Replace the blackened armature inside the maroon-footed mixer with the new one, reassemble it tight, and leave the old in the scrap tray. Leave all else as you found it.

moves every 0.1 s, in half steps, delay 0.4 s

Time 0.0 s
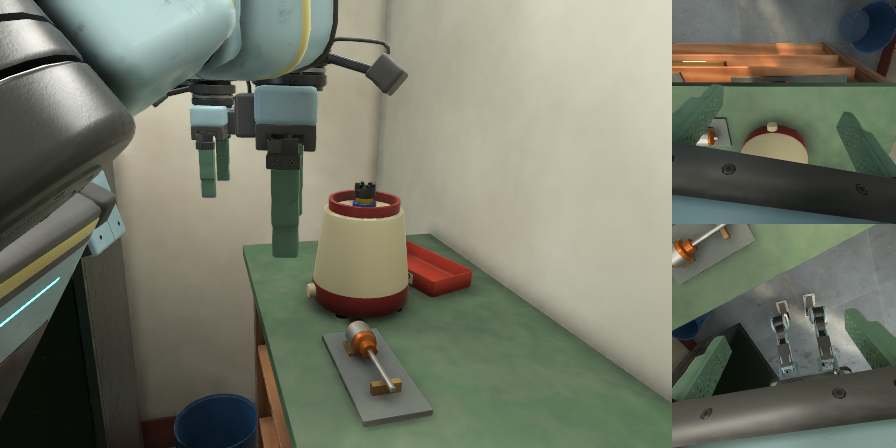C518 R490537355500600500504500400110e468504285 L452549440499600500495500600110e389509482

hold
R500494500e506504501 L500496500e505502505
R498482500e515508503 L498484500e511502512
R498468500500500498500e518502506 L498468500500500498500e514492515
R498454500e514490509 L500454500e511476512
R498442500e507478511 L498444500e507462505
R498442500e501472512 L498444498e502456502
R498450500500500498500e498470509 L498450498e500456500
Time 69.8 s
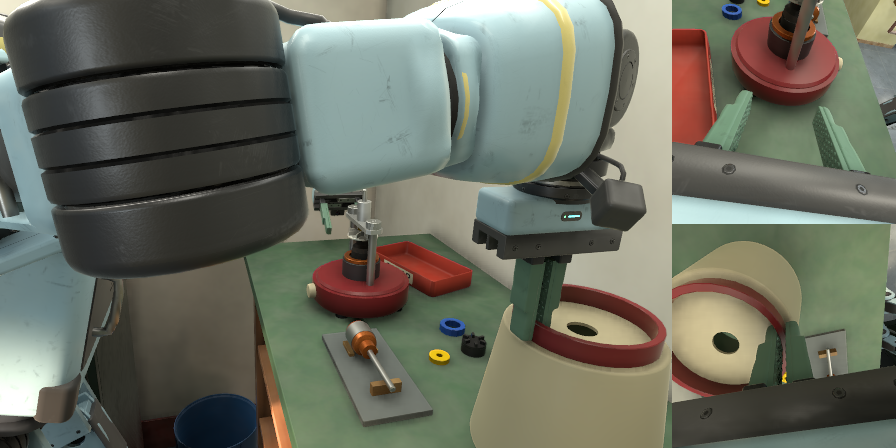C518 R545558343500600501403500474006e484508297 L507580484515547413401500483060e423547547

R498508500
hold
hold
L503502485
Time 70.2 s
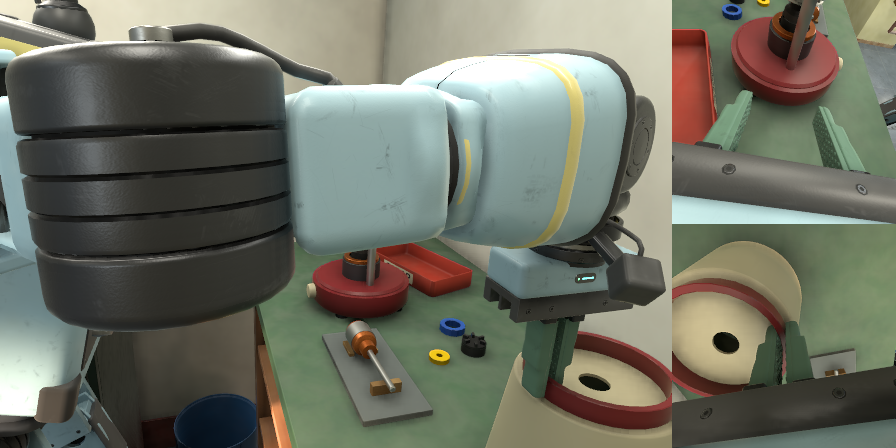C518 R547567339500600500403500474006e483512296 L507580484515547413401500483060e423547547

R500502502500500500524 L507504466
L511508440
L514512425e529506483
L512510434
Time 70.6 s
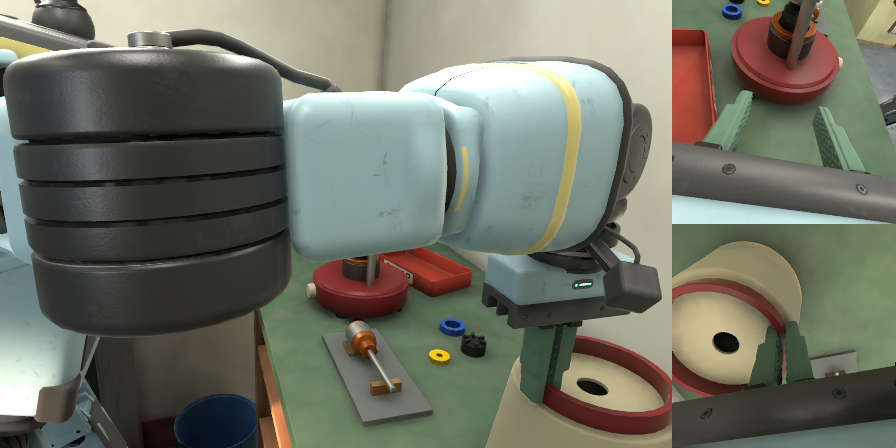C518 R547568339500600500403500474006e483512296 L507580484515547413401500483060e423547547

L508506455
L503504479
hold
hold
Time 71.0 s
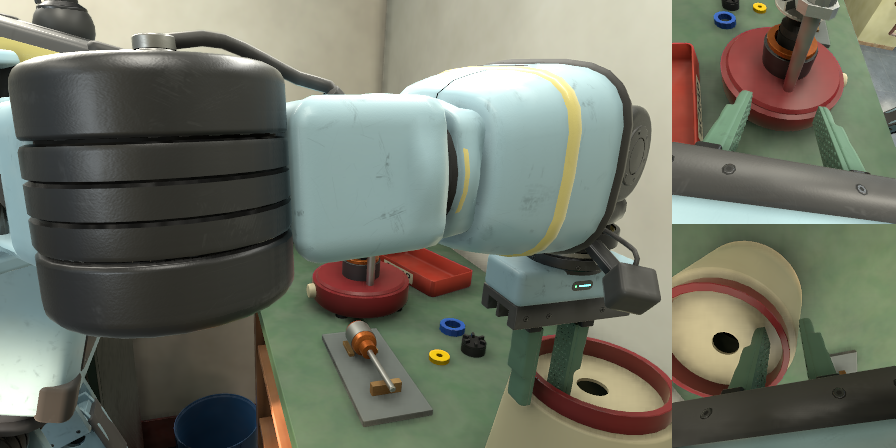C518 R547568339500600500403500474030e483513296 L509582471515547413401500483060e427549545

R500498500
R500486498
R500468500500502500500
R496450509500508500500
R493442524500518500503
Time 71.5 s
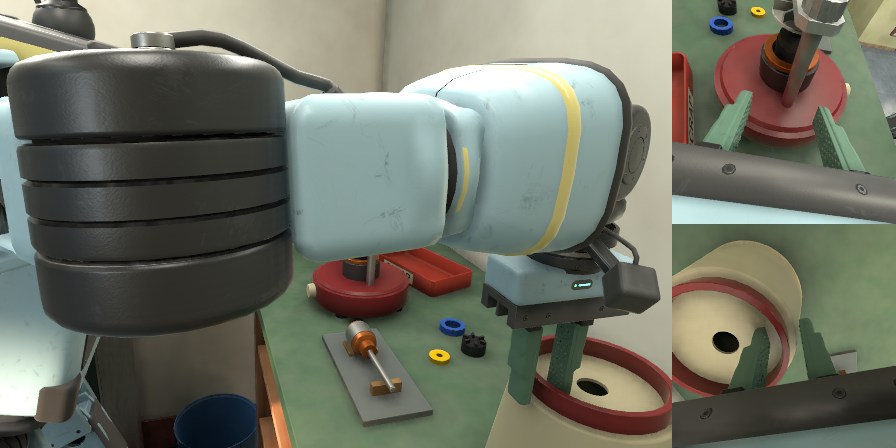C518 R547568339500600500403500474030e483512296 L510582467515547413401500483060e430550543

R484454555500544500500
R476474583500570500500 L500500500
R471486599500584500500
R470486603500588500500
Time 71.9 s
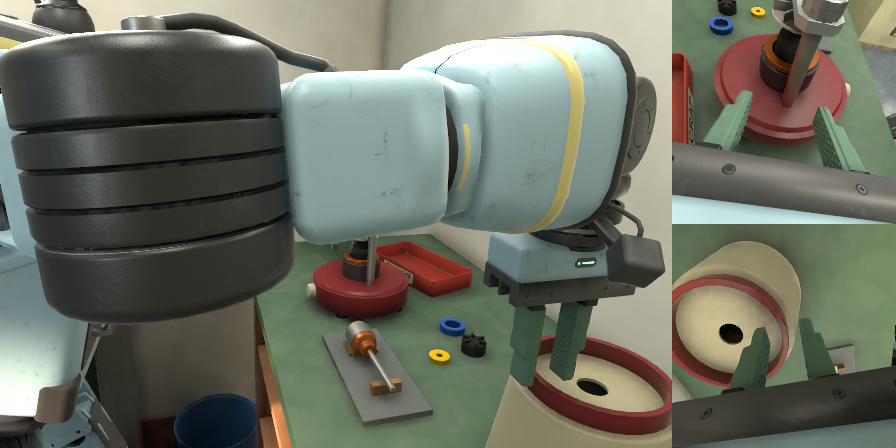C518 R547562340500600500403500477030e483511296 L510582467515547413401500483060e430550543

R468488603500588502500e527472549
R469488601502588502500
R469488601502588500500
R469490601500588500500
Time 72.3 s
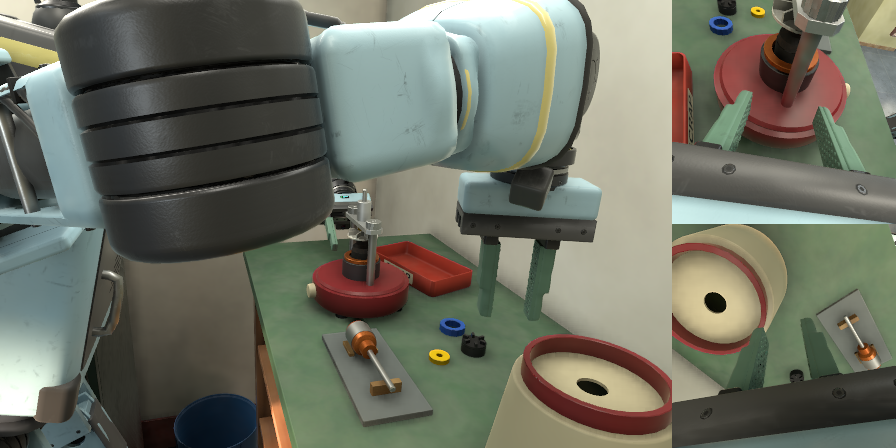C518 R542555355501600500402501521033e487507302 L510582467515547413401500483060e430550543

R469488601500588500500
R469488601500590500500e520470573
R469488601502588500500e515464577
R469488601502588500500e512466579
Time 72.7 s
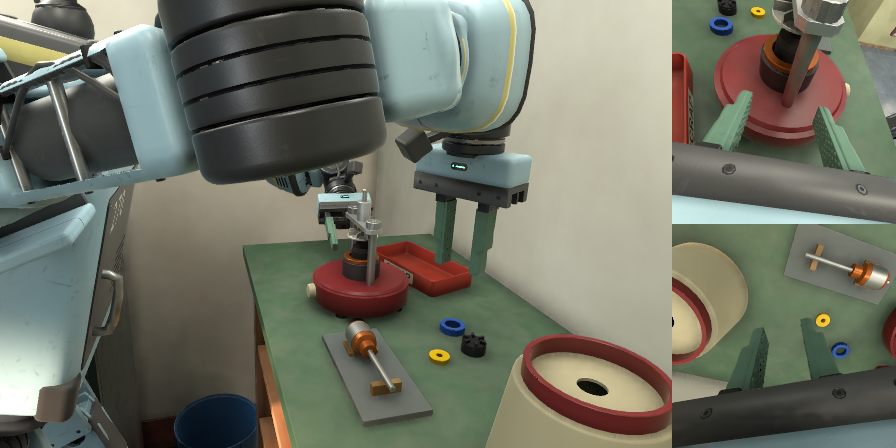C518 R535552377500600500435500576033e493501313 L510582467515547413401500483060e430550543

R469488601500588500500
R469488601500588500500
R469488601502588500500
R469488601502588500500
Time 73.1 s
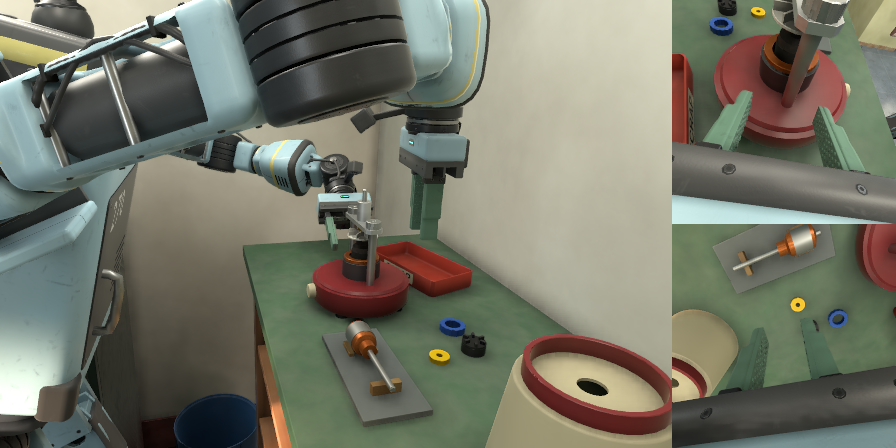C518 R529550399500600500494500600033e498495329 L510582467515547413401500483060e430549543

R471488599500588500500
R472490594500582500500
R478492575502564500500
R484494549502544500500
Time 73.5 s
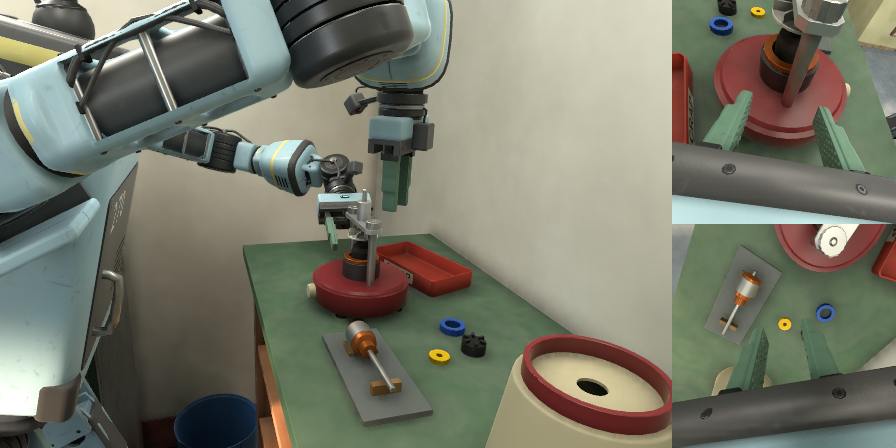C518 R522547421500600500556500583033e499489348 L510582467515547413401500483060e430550543

R493496522500522500500
hold
hold
hold
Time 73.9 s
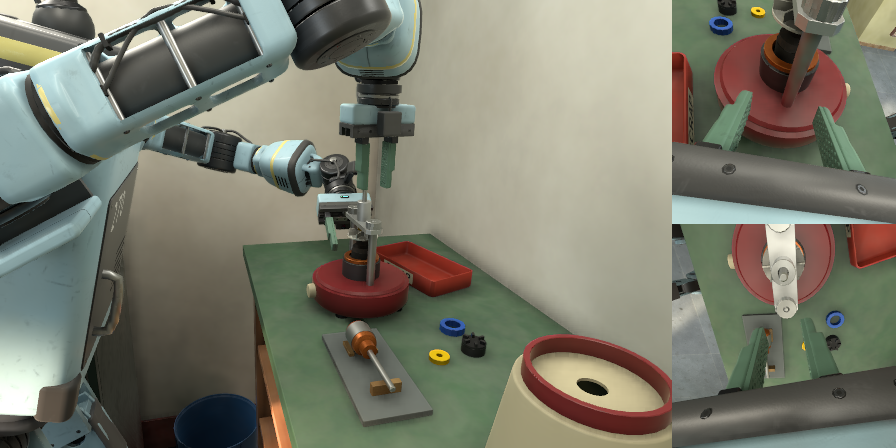C518 R516545441500600500592500539033e496486367 L510582467515547413401500483060e430550543

hold
hold
hold
R500500498
hold
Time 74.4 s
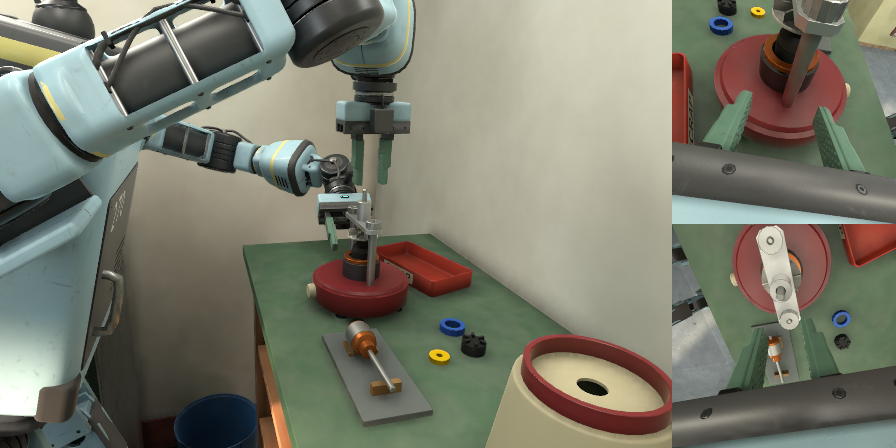C518 R516544444500600500595500530033e495485370 L510582467515547413401500483060e430550543

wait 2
R501510496500504500500 L504508491
R504524491500506500500 L506514482
R509544486500512500500 L504518483
R512558481502514500500 L504518491
R507558486502510500500 L502518498
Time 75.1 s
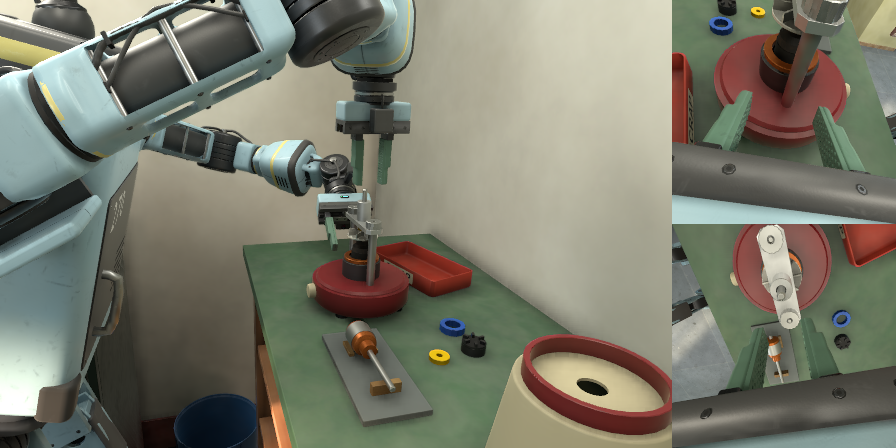C518 R515544443500600500595500530033e495485370 L510582467515547413401500483060e430550543

R505548493500506500500 L500514500
R502536498 L500514500
R500526500 L498518500
R500514500 L498520500
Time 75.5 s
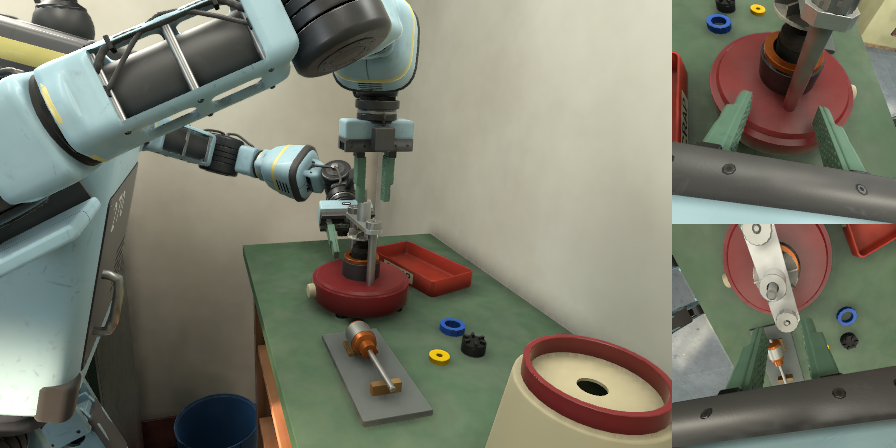C518 R517553441500600500597500523033e497488367 L511585464515547413401500483060e431552541

hold
L498520500504502499500
R502498502500500500467
hold
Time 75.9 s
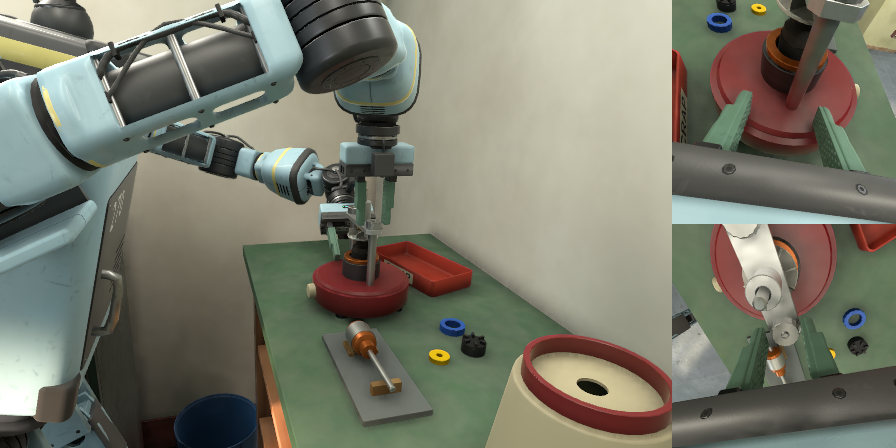C518 R517561440500600500598500520033e499492367 L511586464515546412401500483060e431552541

hold
L498518502
hold
hold
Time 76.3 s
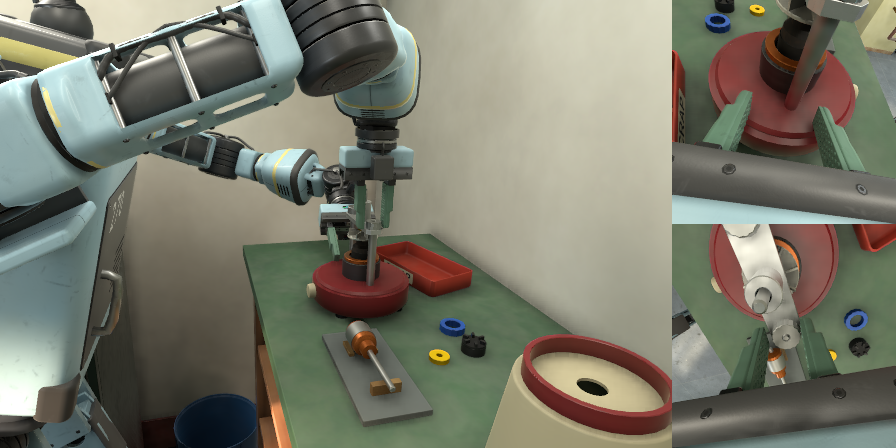C518 R518562439501600500598499520025e499492367 L511586464514545412401499483060e432553541

hold
R498498500500474502500
R498498500500446500500
R498498500500420500500
R498498500500402500500e505512497
R498498500500392500500
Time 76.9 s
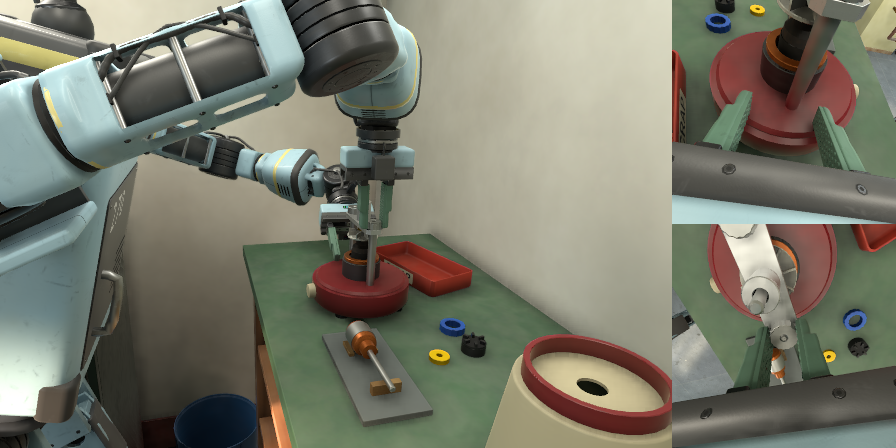C518 R518562439500600500598500522024e499492367 L511586464514545412401499484060e432553541

R498498500500390500500
R498498500500390500500
R498498502500390500500
R498498502500390500500
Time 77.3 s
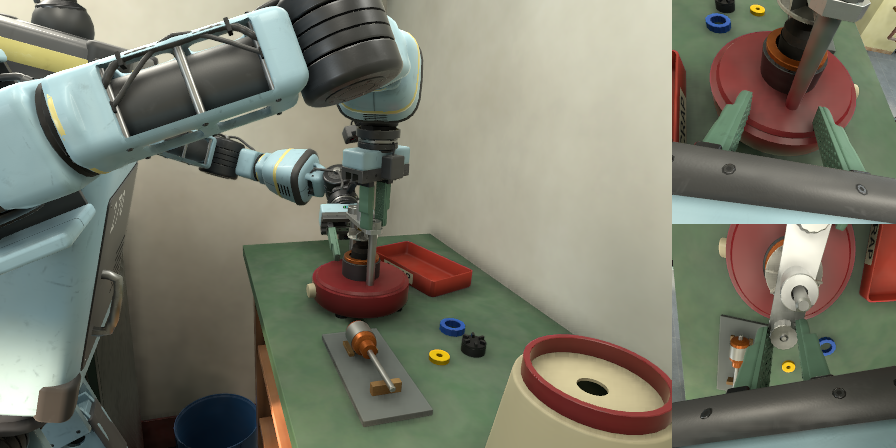C518 R518562439500600500567500574024e500495366 L511586464514545412401499483060e432553541

R498498502500392500500
R498498502500392500500
R498498502500390500500e502508500
R498498502500390500500
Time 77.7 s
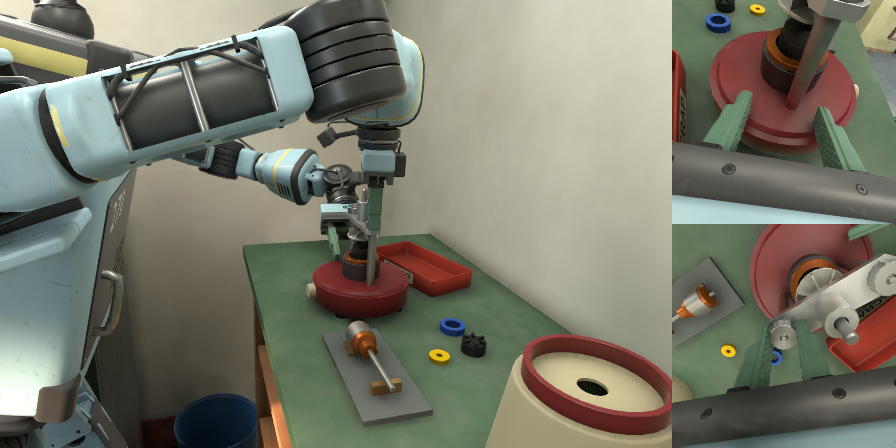C518 R518562439500600501494500600024e502499365 L511586464514545412401499484060e432553541

R498498502500390498500
R498498502500392498500
R498498502500392500500
R498496502500390500500
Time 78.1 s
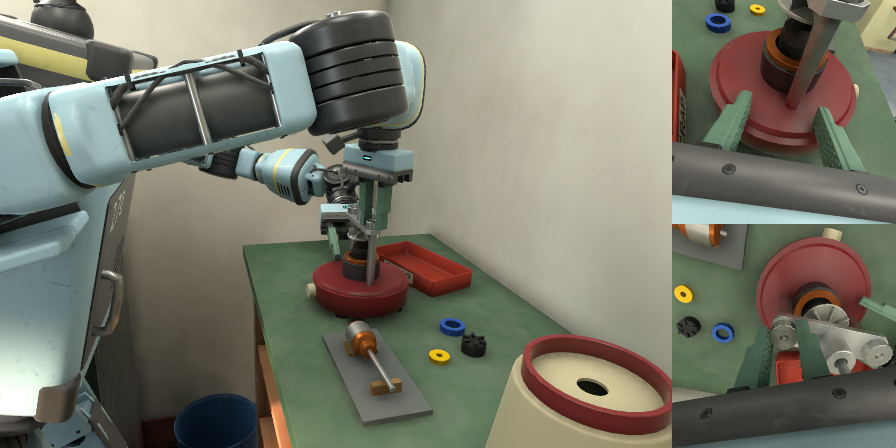C518 R518562439500600500424499566024e503502364 L511586464514545412401499483060e432553541

R498496502500390500500
R498496502500390500500
R498496502500390500500
R498496502500392500500e500500500
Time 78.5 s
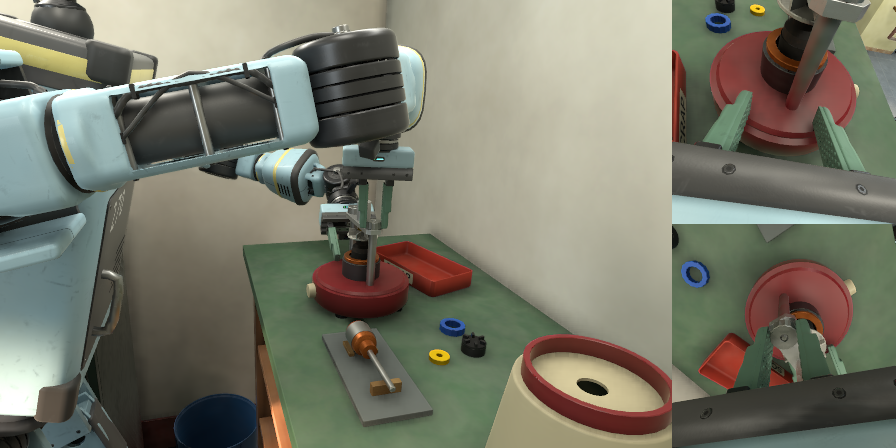C518 R518562439500600500400500492024e503505364 L511586464514545412401499484060e432553541

R498496502502392500500
R498496502502390500500
R498496502502390500500
R498496502502390500500
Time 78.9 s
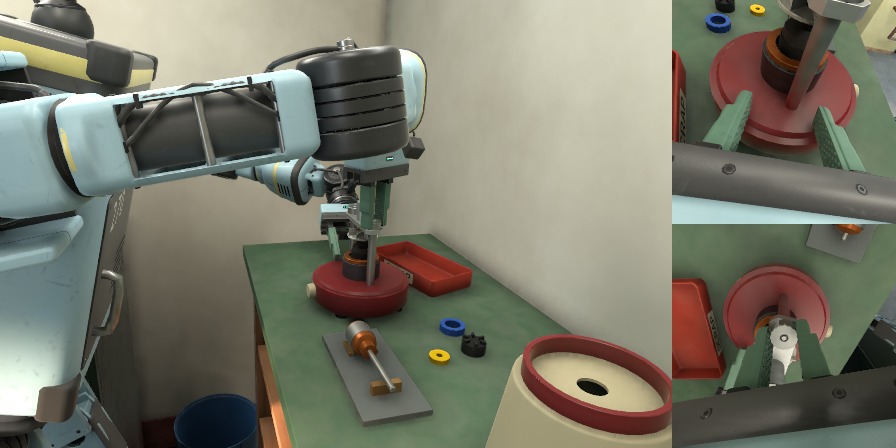C518 R518562439500600500436500423024e504508364 L511586464514545412401499484060e432553541

R498496502502390500500
R498496502502392500500
R498496502500394500500
R498496502500410500500
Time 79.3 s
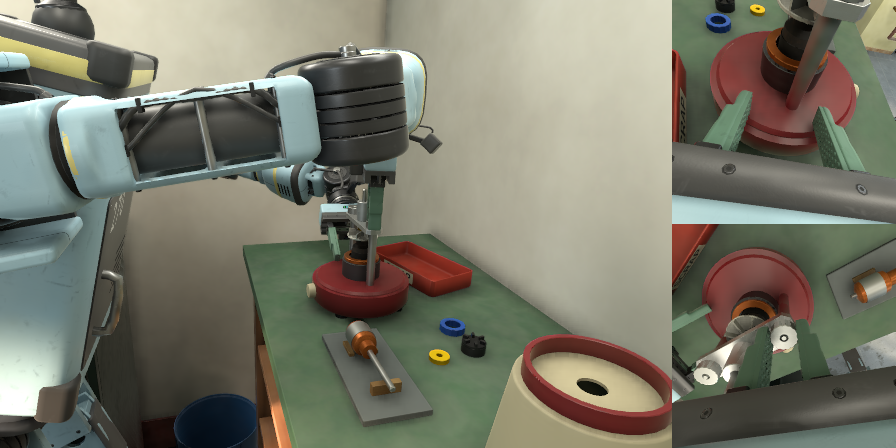C518 R518562439500600500510500401024e504509364 L511586464514545412401499484060e432553541

R498496502500430500500
R498496502500460500500
hold
hold
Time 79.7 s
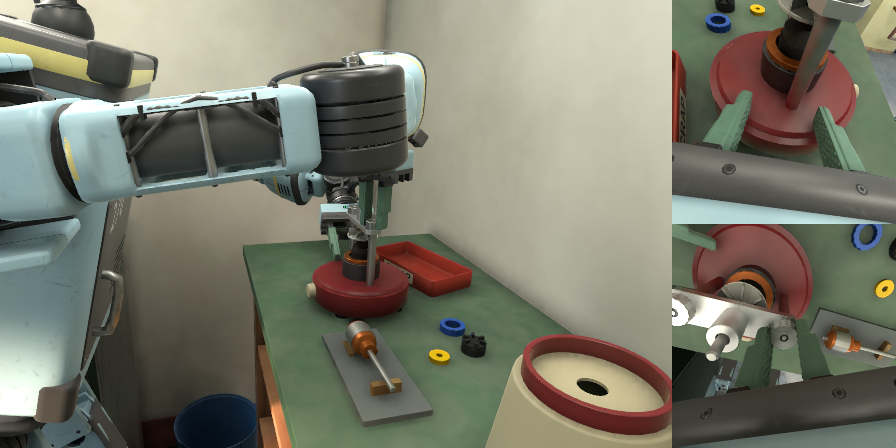C518 R518562439500600500577500436024e505511364 L511586464514545412401499484060e432553541

R498496502500498500510
R498496502500498500509
hold
R502502500
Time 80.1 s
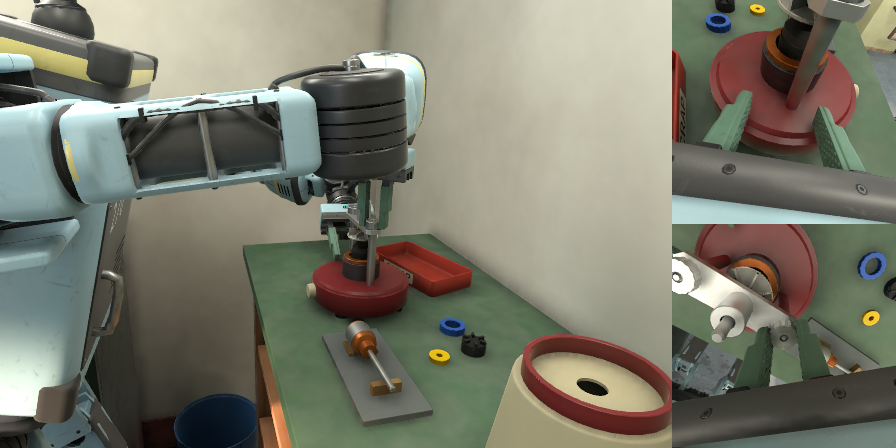C518 R518562439500600500590500456024e505512364 L511586464514545412401499484060e432553541

R502502500500504500500
R502502500500528500500
R502500500500554500500e500490498
R502500502500582502500
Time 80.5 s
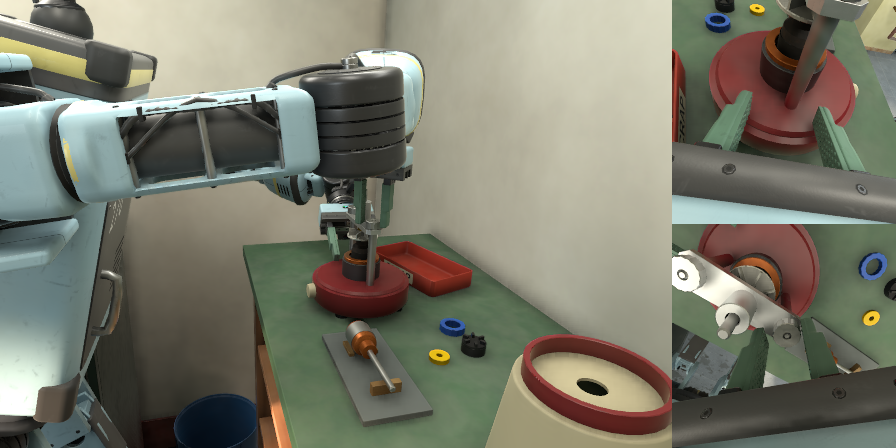C518 R517561440500600500590500456033e505512364 L511586464514545412401499483060e432553541

R502500502500602502500
R502500502500612500500
R502500502500614500500
R500500500500612500500
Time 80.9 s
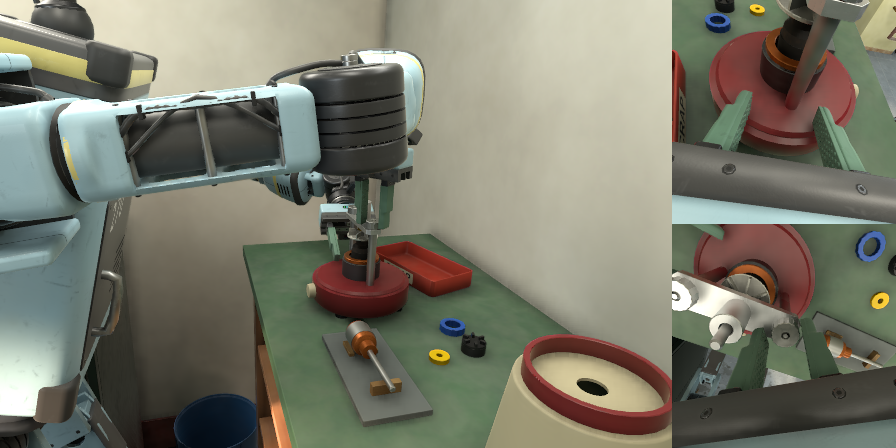C518 R517561439500600500575500434033e505511364 L511586464514545412401499484060e432553541

R500500500500612500500e498484498
R502502500500614500500
R502502502500614500500
R502502502500612500500
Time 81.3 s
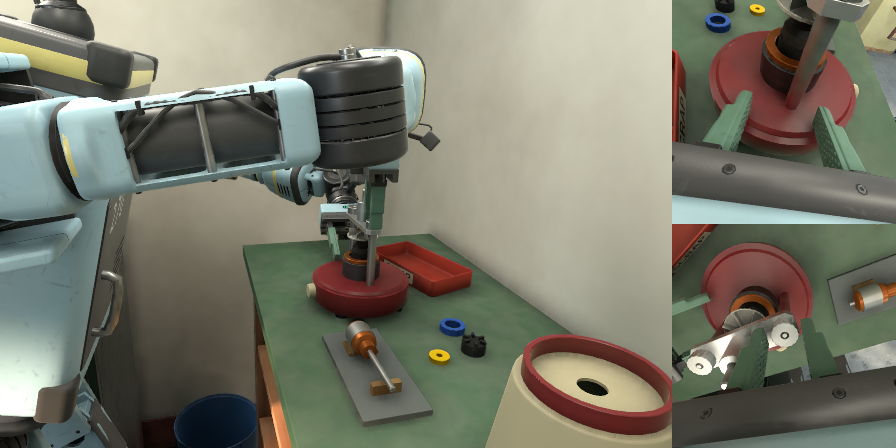C518 R517561440500600500502500400033e504510364 L511586464514545412401499484060e432553541

R502500502500612500500
R502500502500614500500
R500500502500614500500e496482499
R500500500500614500500
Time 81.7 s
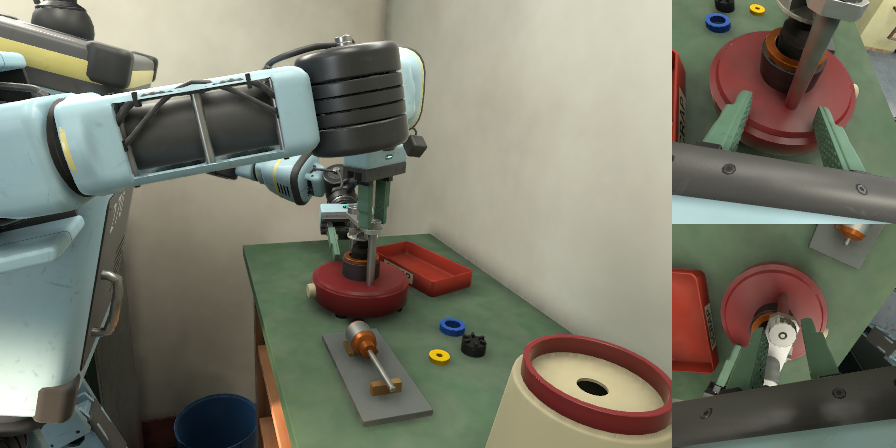C518 R517561439500600500428500431033e504507364 L511586464514545412401499484060e432553541

R502500500500612500500
R502502502500612500500
R502502502500614500500
R502502500500614500500
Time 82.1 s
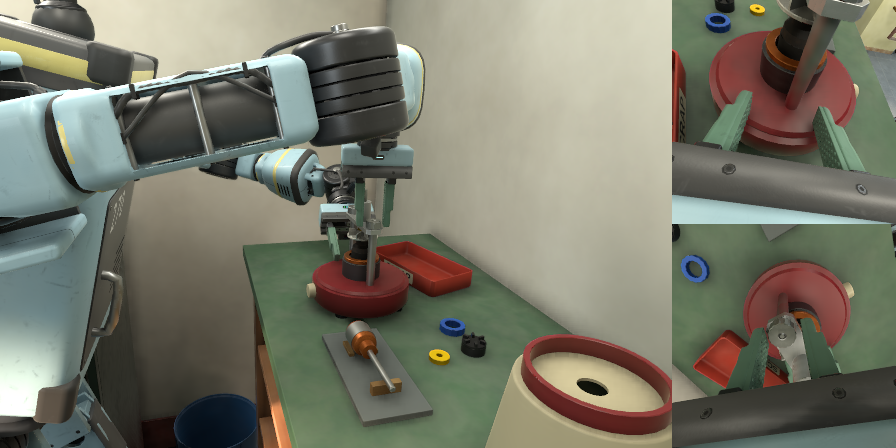C518 R517561440500600500400500508033e503505364 L511586464514545412401499484060e432553541

R500500500500612500500e494480501
R500500502500612500500
R500500502500612500500
R502502500500614500500
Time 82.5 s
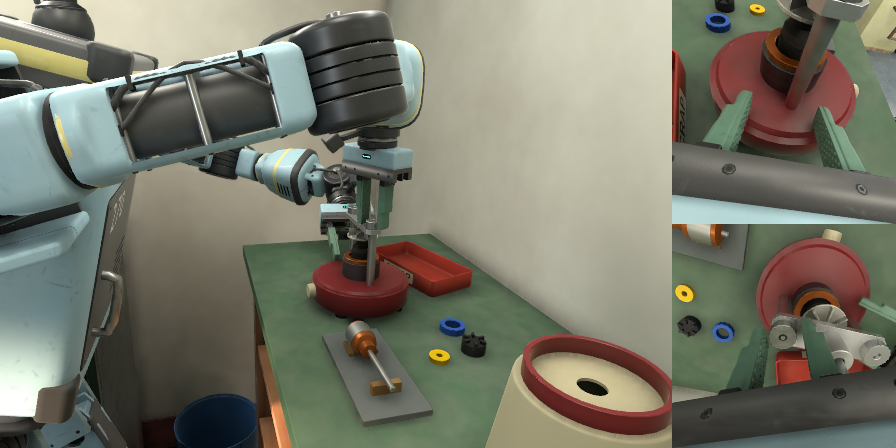C518 R517561439500600500439500579033e503502365 L511586464514545412401499484060e432553541

R502500500500614500500
R502502502500612500500
R502500502500608500500e491478506
R502502502500594500500
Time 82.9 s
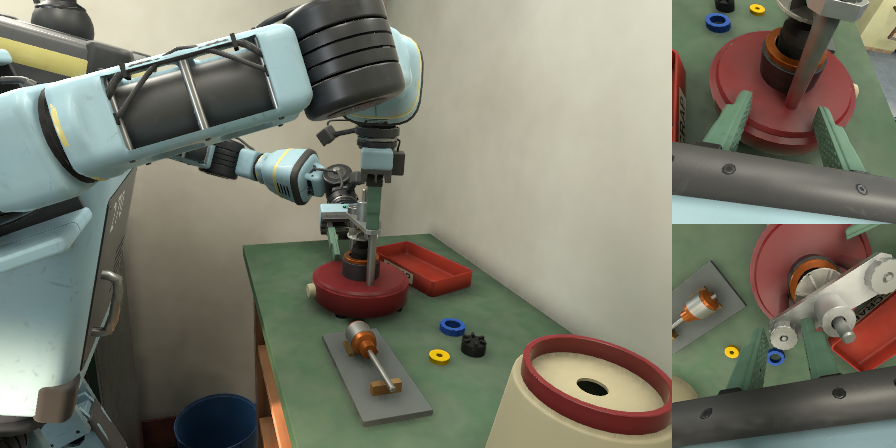C518 R517561440500600500517500598033e502498365 L511586464514545412401499484060e432553541

R502500500500572500467
R500502500500540502500
R500500500500514502500
hold
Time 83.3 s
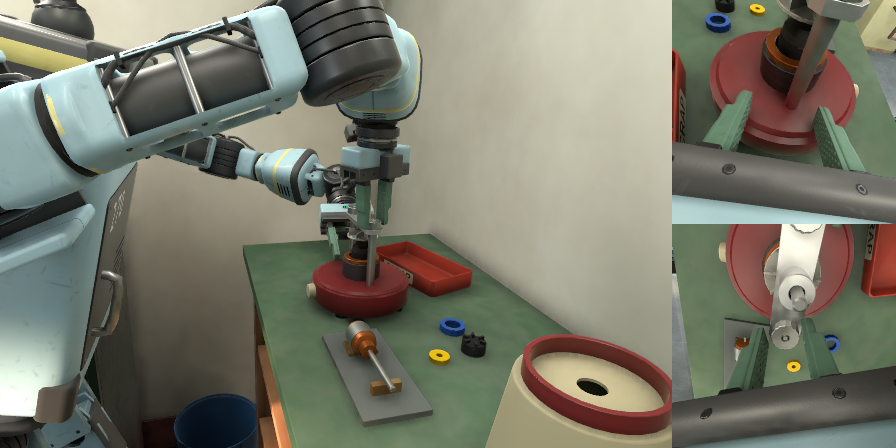C518 R517561439500600500583500555033e500494366 L511586464514545412401499484060e432553541

R500500500500494500500
R500500500500472500500
R500500500498446500500
R500500500498416500500
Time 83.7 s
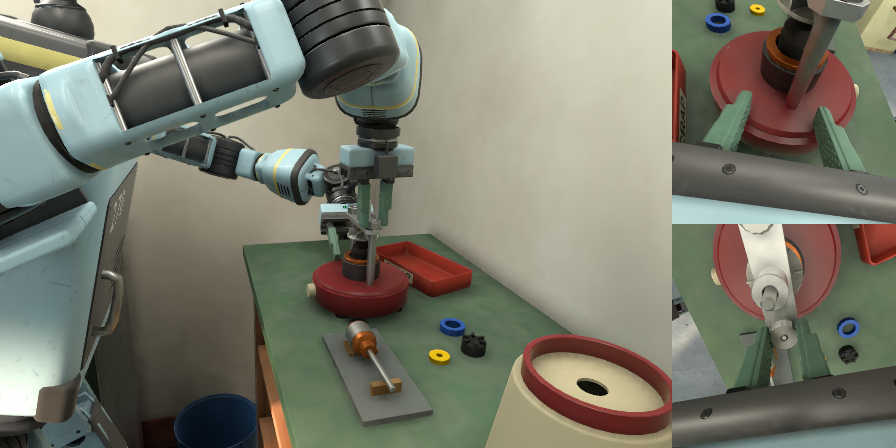C518 R518561440500600500595500532024e499493366 L511586464514545412401499484060e432553541

R500500500500396500500
R500500500500388500500
R500500500500388500500
R500500500500388500500e504512499
